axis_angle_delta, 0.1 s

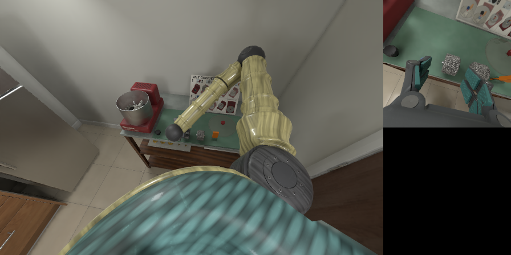R 535 -314 148, 41 -44 -80, -74 -68 0, 76. Base. Head -39 52. Camera 108 -49 839, 47 -39 -79, -64 -77 0

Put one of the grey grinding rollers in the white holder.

position: -0.8 -0.3 -1.2; rotation: 0.06 0.83 -0.56 0.2
base: 0.0 0.0 0.0
